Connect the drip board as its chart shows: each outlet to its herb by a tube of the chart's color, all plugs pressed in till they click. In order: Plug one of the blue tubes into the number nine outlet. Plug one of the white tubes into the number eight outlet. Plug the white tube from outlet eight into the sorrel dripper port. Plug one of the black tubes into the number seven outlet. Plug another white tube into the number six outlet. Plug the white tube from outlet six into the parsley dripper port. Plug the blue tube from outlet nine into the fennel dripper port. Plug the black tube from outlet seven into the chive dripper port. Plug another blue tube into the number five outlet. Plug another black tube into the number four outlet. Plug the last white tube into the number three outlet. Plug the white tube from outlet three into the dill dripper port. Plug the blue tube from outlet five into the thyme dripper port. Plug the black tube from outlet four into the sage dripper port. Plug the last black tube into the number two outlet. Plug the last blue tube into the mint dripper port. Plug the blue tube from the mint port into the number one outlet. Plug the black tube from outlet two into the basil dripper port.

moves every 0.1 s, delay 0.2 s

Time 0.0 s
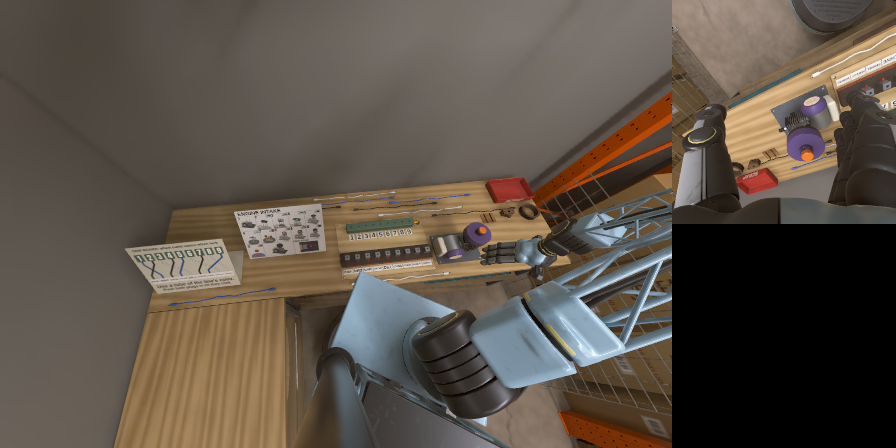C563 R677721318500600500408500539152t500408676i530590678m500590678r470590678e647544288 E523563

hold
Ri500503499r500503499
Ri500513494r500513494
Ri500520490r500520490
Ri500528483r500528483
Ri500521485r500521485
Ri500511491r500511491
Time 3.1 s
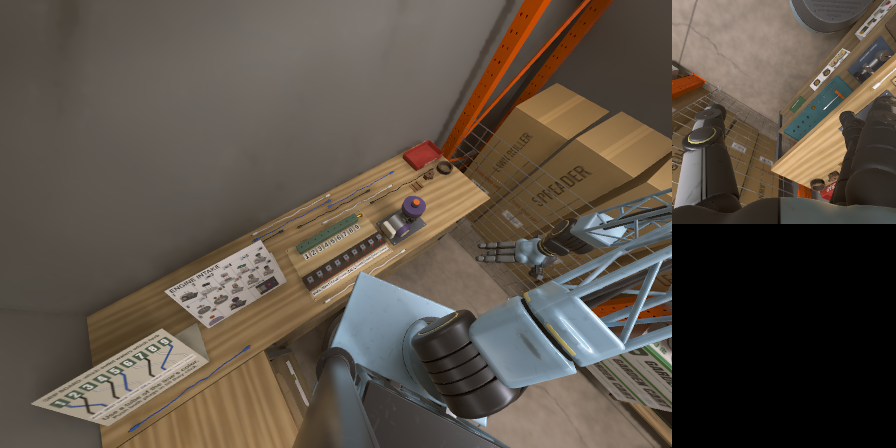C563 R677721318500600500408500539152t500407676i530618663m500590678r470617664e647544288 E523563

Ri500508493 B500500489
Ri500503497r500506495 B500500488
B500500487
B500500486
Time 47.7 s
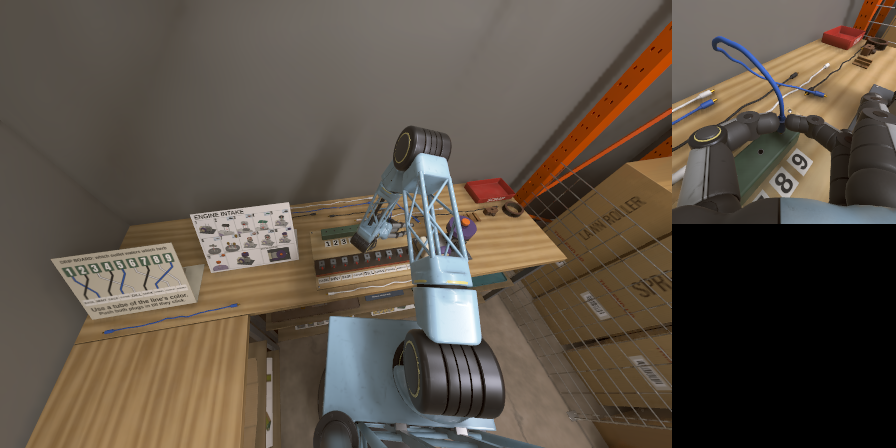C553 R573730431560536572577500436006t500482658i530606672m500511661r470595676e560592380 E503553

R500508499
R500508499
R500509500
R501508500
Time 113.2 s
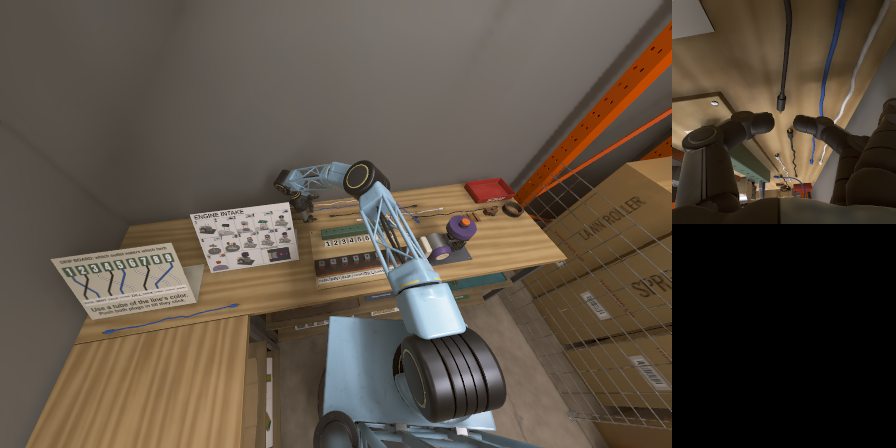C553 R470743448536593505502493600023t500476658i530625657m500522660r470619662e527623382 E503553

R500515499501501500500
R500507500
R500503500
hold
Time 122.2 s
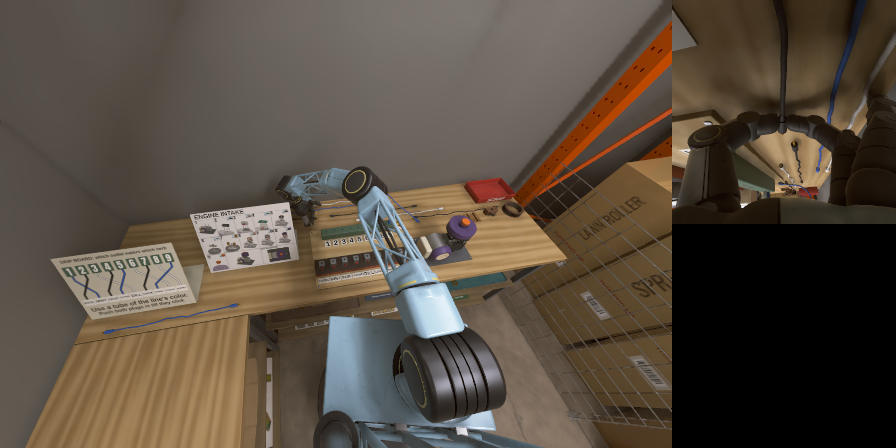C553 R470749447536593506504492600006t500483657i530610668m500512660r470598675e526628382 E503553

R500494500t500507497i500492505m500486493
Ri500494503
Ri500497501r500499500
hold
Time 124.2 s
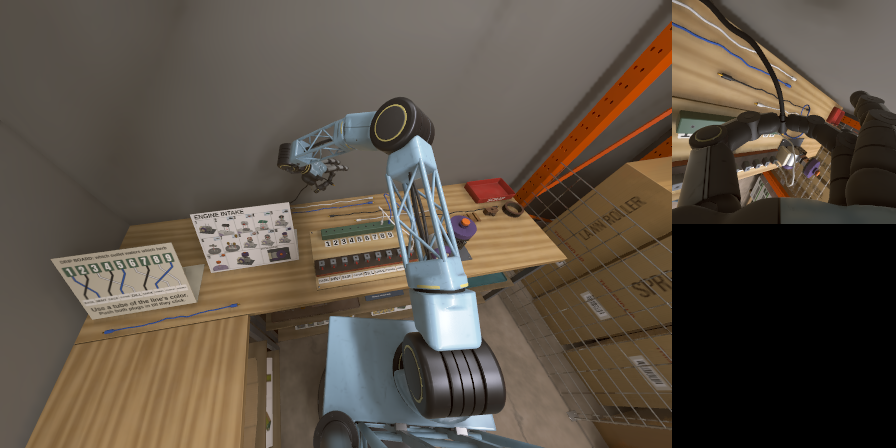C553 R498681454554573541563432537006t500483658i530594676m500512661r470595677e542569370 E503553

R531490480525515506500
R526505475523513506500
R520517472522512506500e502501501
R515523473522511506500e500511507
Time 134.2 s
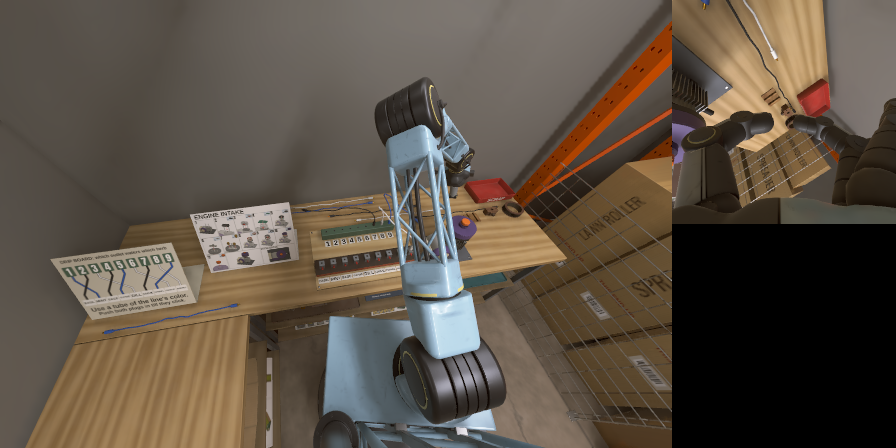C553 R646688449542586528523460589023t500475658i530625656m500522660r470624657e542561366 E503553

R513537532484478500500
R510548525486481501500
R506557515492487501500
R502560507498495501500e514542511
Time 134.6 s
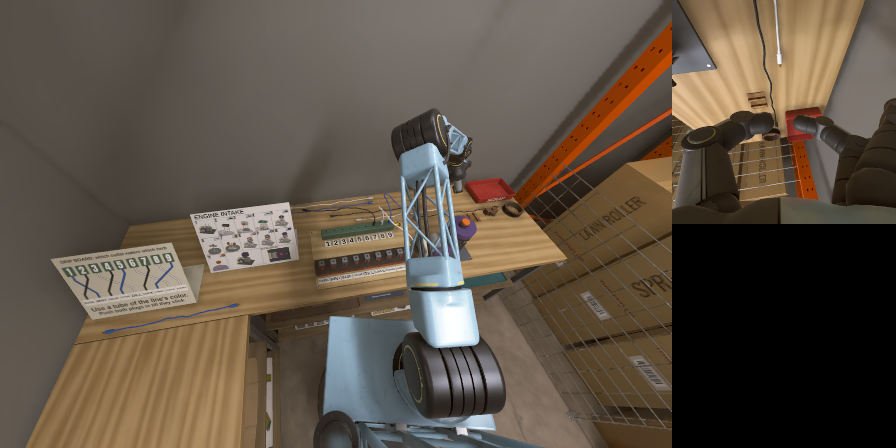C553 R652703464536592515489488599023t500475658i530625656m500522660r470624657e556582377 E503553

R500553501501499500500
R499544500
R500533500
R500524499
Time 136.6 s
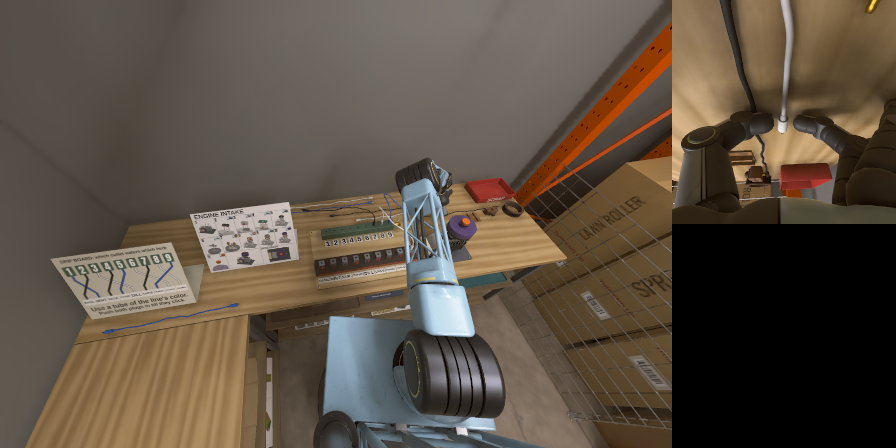C553 R654752467535593512483493598023t500475657i530625656m500522660r470624657e568622385 E503553

R500502500
R500503500
R500504500
R500505500
hold
R500505501501500501500t500500501
hold
Rt500500502
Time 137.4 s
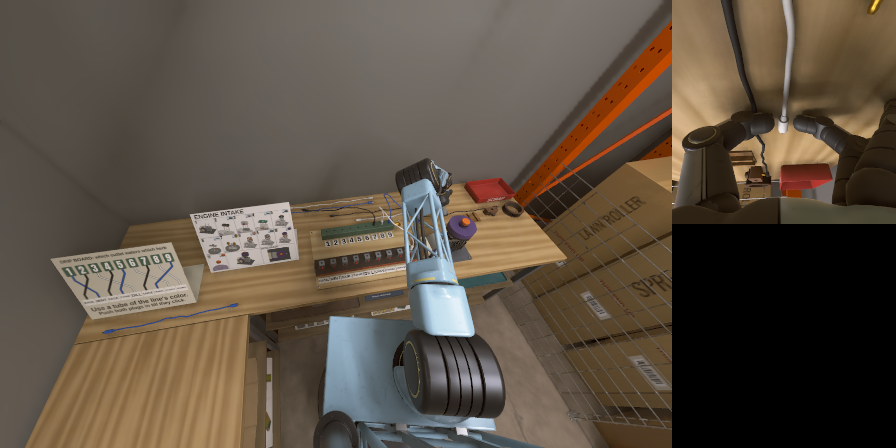C553 R654752467535593512483494598022t500476657i530625656m500522660r470624657e568622385 E503553

hold
Rt500500501m500497500
Rm500495500
R500505500m500495500
Rm500495500
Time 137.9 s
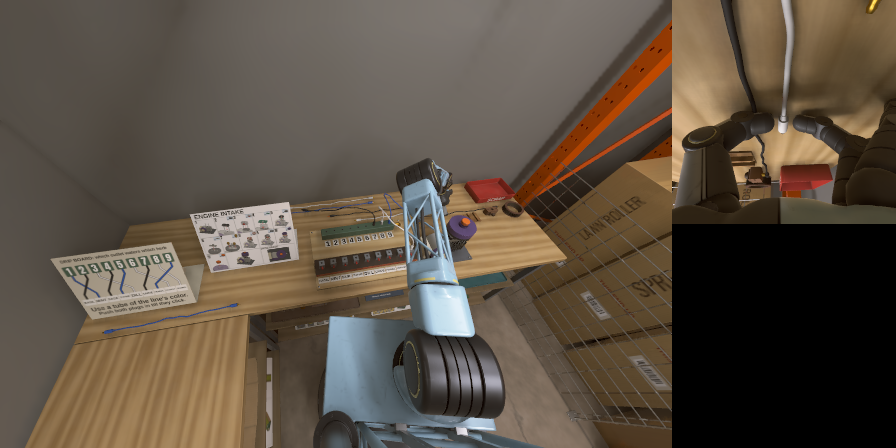C553 R654752467534593512483494598021t500476657i530625656m500520660r470624657e569622385 E503553

Rm500495500
Rm500495500
Rm500495500
Rm500495500
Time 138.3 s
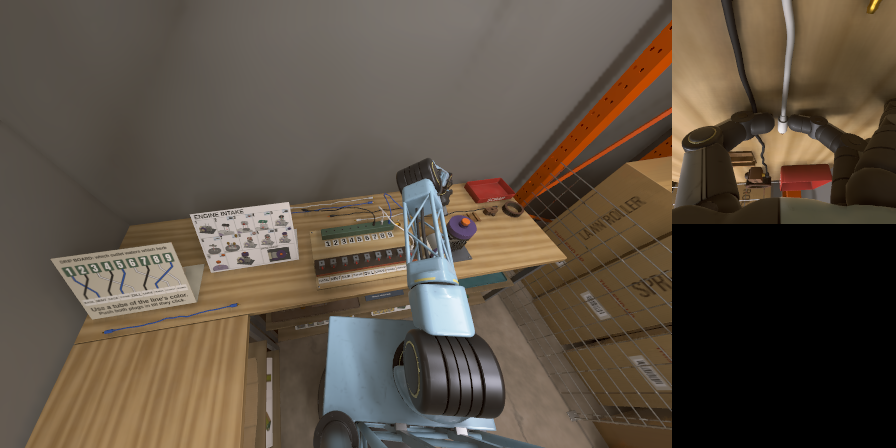C553 R654752467534593512483494598014t500476657i530625656m500514660r470624657e569622385 E503553

Rm500495500
Rm500495500
Rt500502500i500499501m500498498
Rt500509497i500495504m500489493r500498502
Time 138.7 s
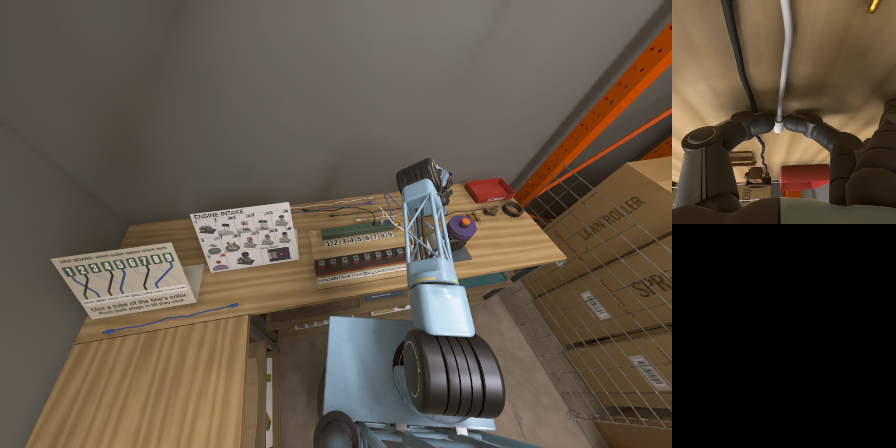C553 R654752467534593512483493598009t500476657i530625656m500509661r470624657e569622385 E503553

Rt500515494i500493506m500480486r500494505
Rt500518492i500493506m500476483r500492507
Ri500492506r500492506
Rt500518492i500492506m500475483r500492506
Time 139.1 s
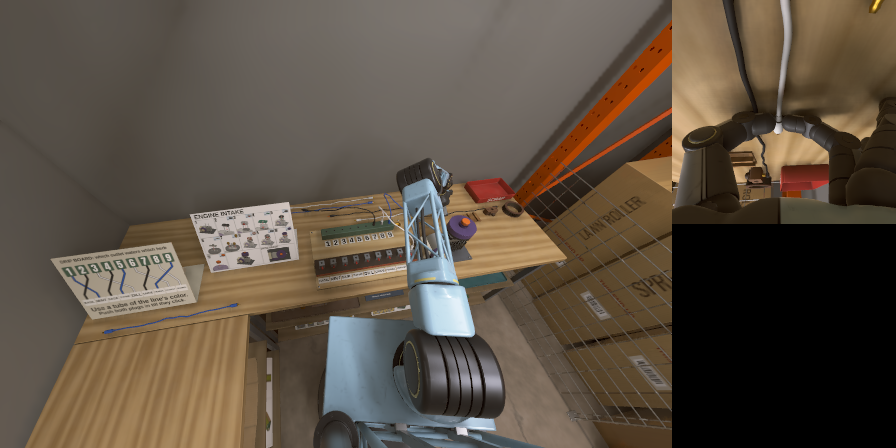C553 R654752467534593512483493598007t500478657i530621660m500507659r470621660e569622385 E503553

Rt500518491i500492506m500475482r500492506
Rt500518491i500492506m500474482r500492505
Rm500474481r500492505
hold
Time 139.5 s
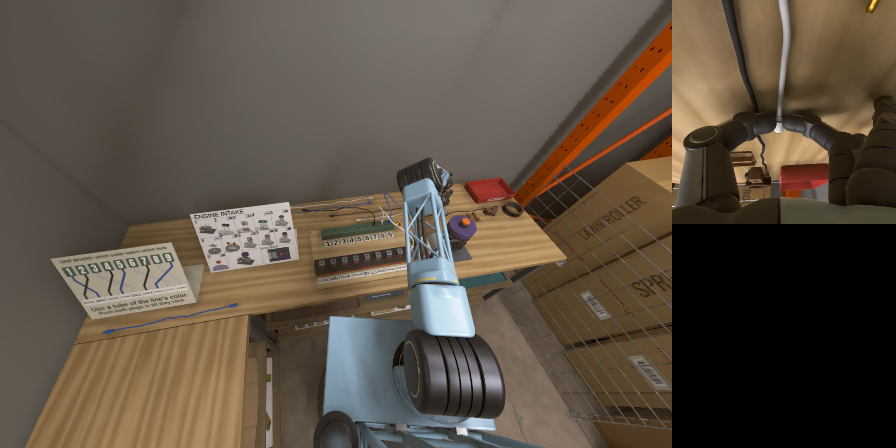C553 R654752467534593513483492598006t500478657i530617663m500508660r470612668e569621385 E503553

Rt500519491i500492505r500494503
hold
Ri500492505r500495503
Rt500519490i500492505m500473481r500495503
R500505500
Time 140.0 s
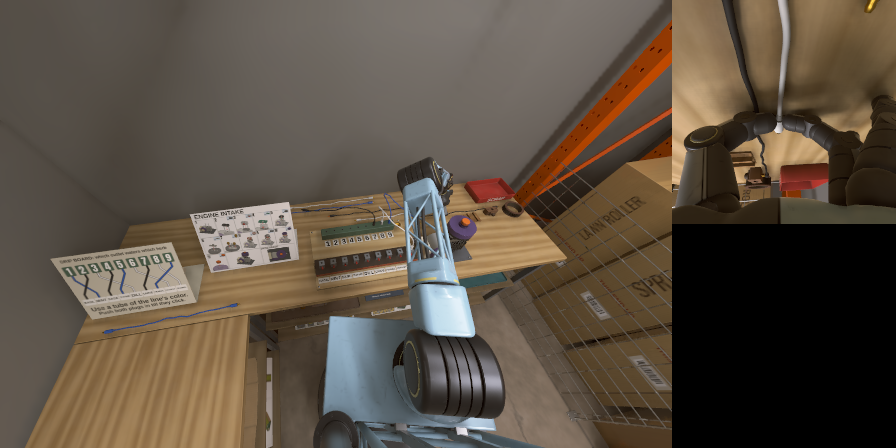C553 R654752467533593514483492598006t500479658i530615664m500508661r470602673e569621385 E503553

R500502500i500492505m500473480r500498501
R500498500
R500493499i500492505
R500487499t500519489i500492505m500472479
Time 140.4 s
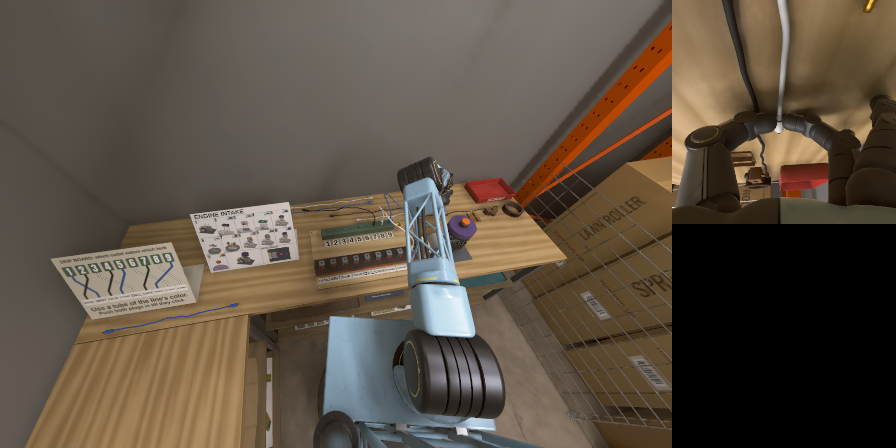C553 R654751467533593514483492598006t500479658i530613665m500508661r470598676e569621385 E503553

R500480500i500492505m500472480
R500479500t500515492i500492505m500477485r500499500
R500487499t500512494i500491504m500482489r500497501
Rt500510495i500491504m500484490
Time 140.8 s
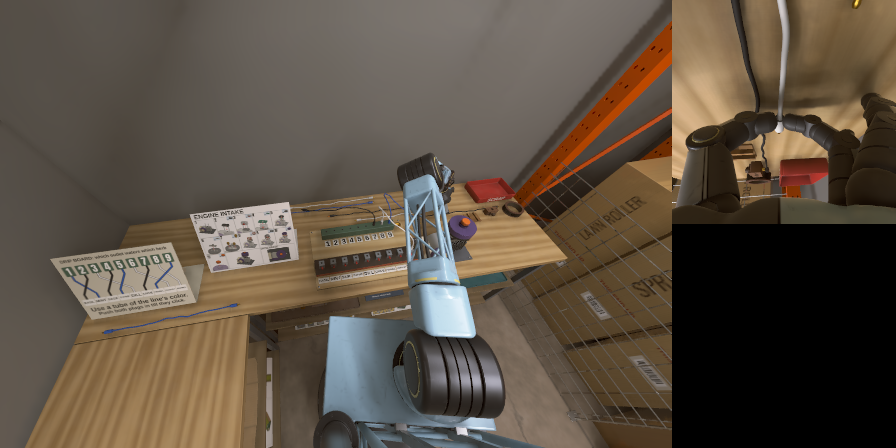C553 R654746467534593513483492598005t500480659i530605671m500508662r470598676e568616384 E503553

Ri500493503r500497501
Ri500497502
R502498500
R506493501
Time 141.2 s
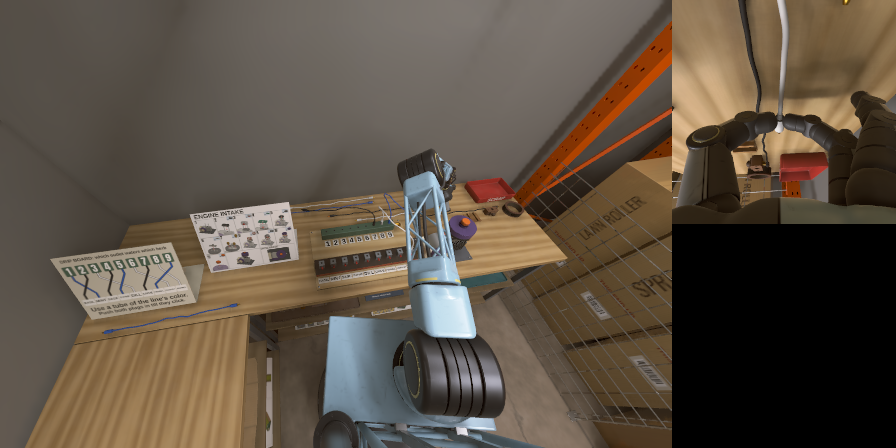C553 R654743466534593513483493598005t500480659i530594676m500508662r470595677e568614384 E503553

R511487502
R514482503501500500500i500501499r500501499
R516477504502500499500
R519469505503499499500e507484497
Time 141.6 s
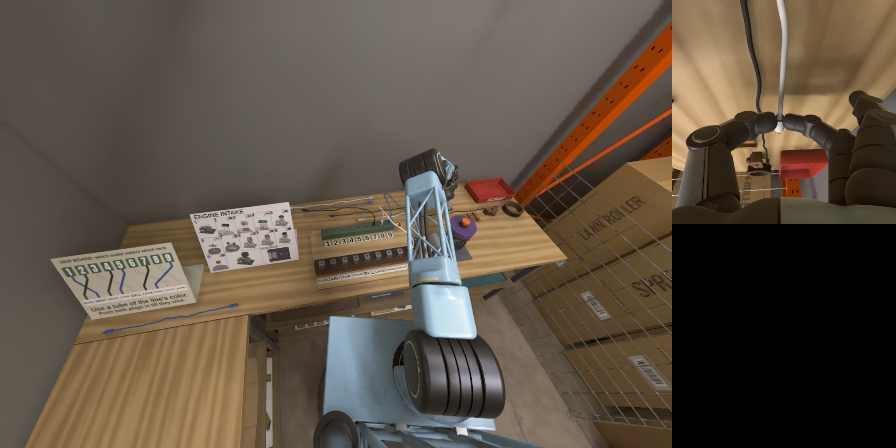C553 R656740467534593513483493598005t500480659i530593677m500508662r470593677e569613384 E503553

R523462506503499499500
R527456507504499498500
R529451508506498498500
R530447508507498498500
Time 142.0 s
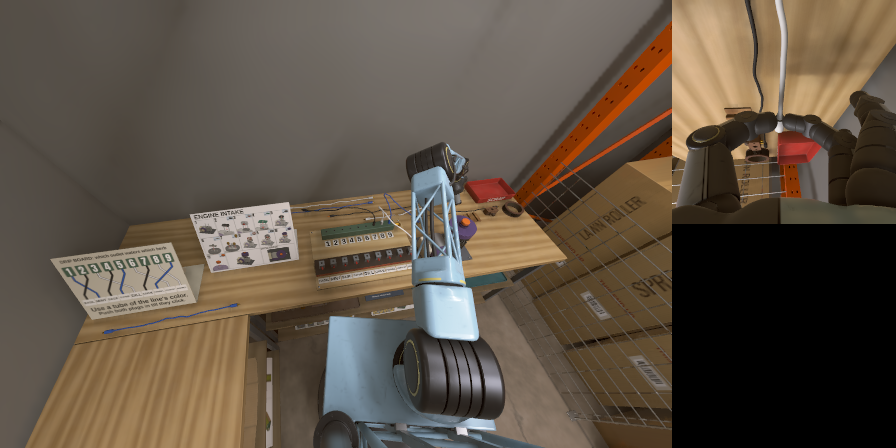C553 R665727469535592517482489598005t500480659i530594676m500508662r470594676e573606382 E503553

R530443509508498497500t500511494m500483489
R529441510508497497500m500484490e514469488
R526439511508497497500
R523439511509498497500
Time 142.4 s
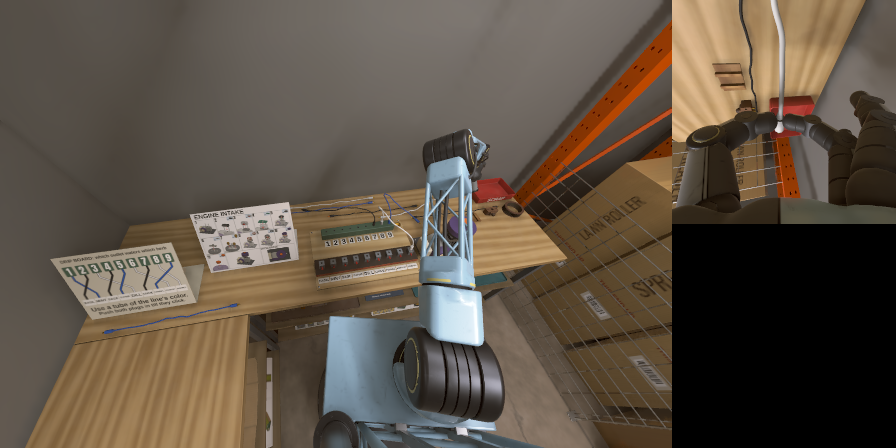C553 R678704474538589527478480596005t500480659i530594676m500508662r470594676e580593378 E503553

R519438510509497496500
R512438510510497496500
R506438509510497496500
R499441508510497496500e497465483
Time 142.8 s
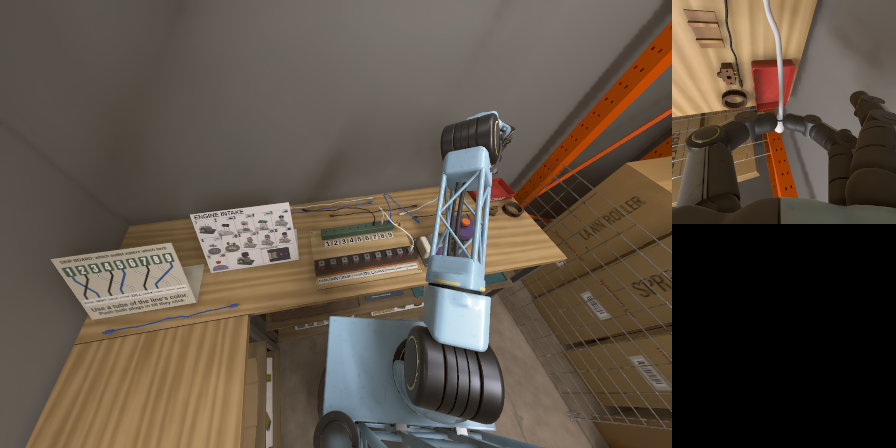C553 R688678479540583539473470591005t500480659i530594676m500508662r470594676e586579372 E503553

R494443508510497496500e494465482
R487445507511497497500e493463479
R483445505511497497500
R479447504510496496500
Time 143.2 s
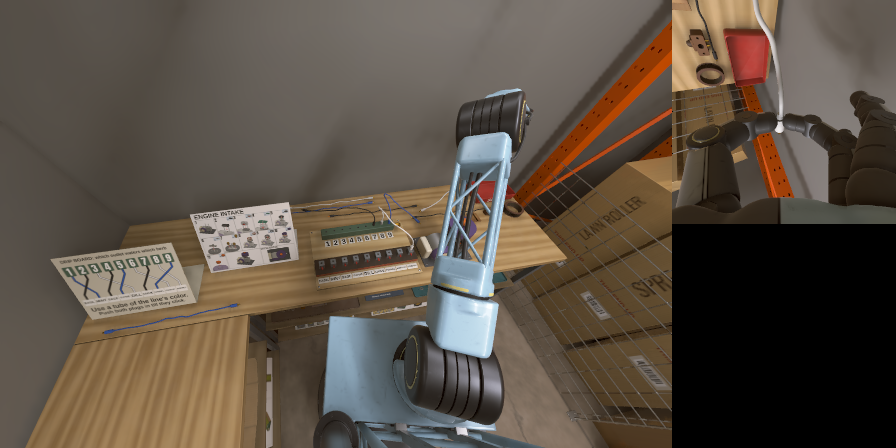C553 R688652483543573553467458585005t500480659i530594676m500508662r470594676e585564364 E503553

R475448504510496496500
R472448504511497497500
R470448503512498498500
R468449502512499499500
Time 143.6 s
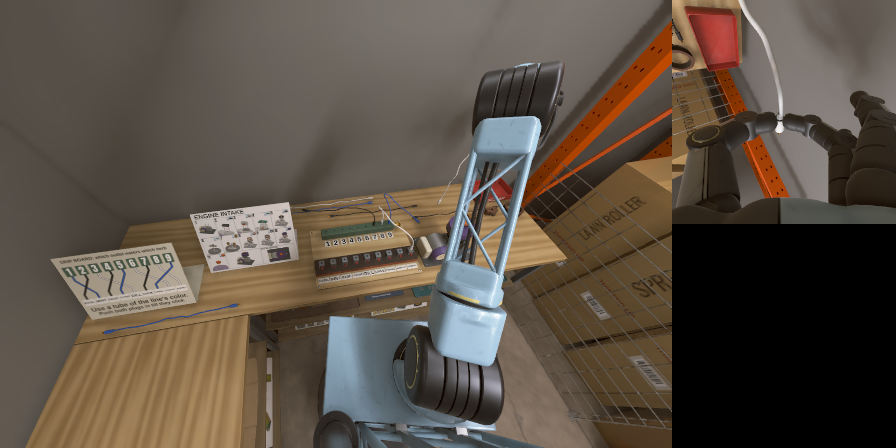C553 R679628486544561566460447575005t500480659i530594676m500508662r470594676e582547353 E503553

R465451502512499500500
R461455501512499500500
R459460499512499500500
R456467498511498501500
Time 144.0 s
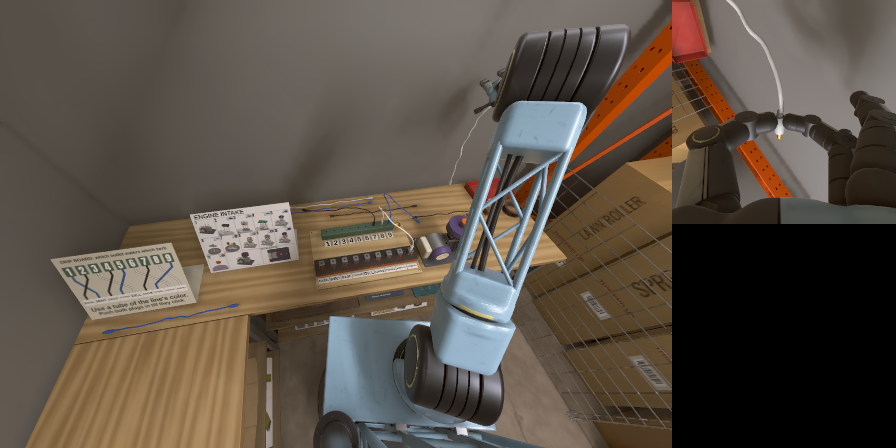C553 R665605487543547577457435563005t500480659i530594676m500508662r470594676e580533340 E503553

R454473498511498501500m500483489e509482471
R452481497511499502500t500512493m500481488e509486475
R450489496511499503500t500511494m500483489e505490481
R448495495511499503500t500513493m500480487e500492486
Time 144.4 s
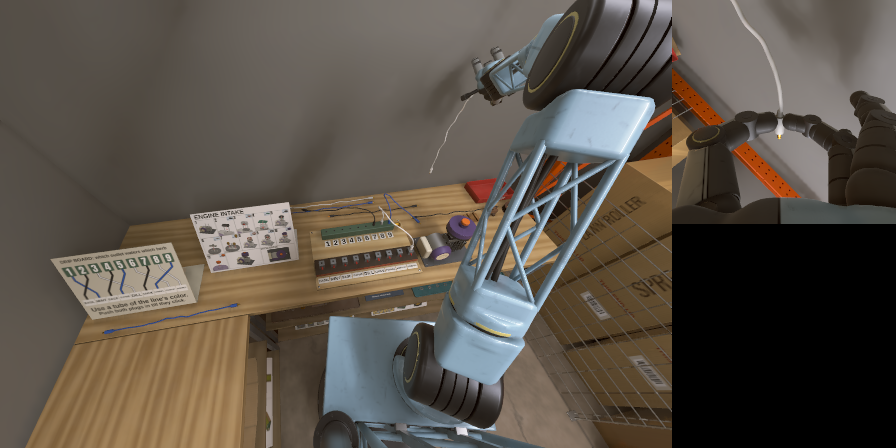C553 R646590487542533585457425551005t500480659i530594676m500508662r470594676e581524326 E503553

R446500493510499503500t500515492m500478485
R443503492510499503500t500516490m500475482
R441504491509499503500t500518489m500473480
R439504490508499504500t500519488m500472478
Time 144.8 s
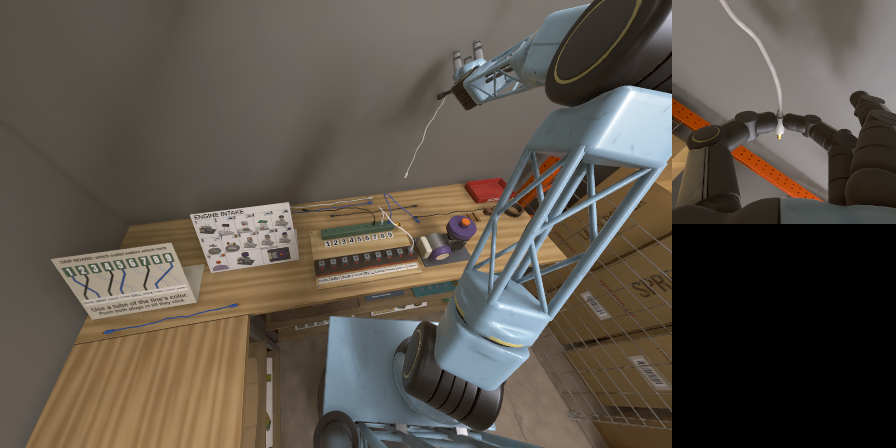C553 R623586484540521589460416537005t500480659i530594676m500508662r470594676e580519319 E503553

R438503489508499505500e486496497
R438504488506500506500e485496497
R439504488504501506500m500472479e482496498
R437503487503501506500e480496498
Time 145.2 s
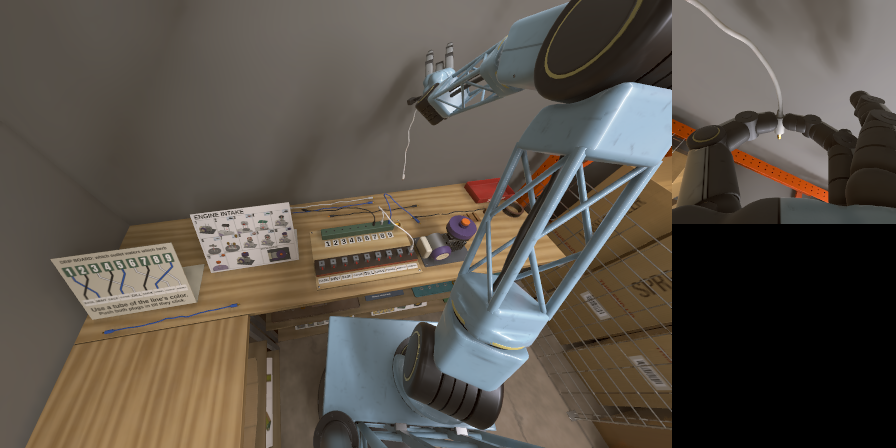C553 R597587479537511592465410525005t500480659i530594676m500508662r470594676e574517318 E503553

R437503487502501507500e481497499
R438504487502501507500
R438505487502501506500
R438509486502500506500
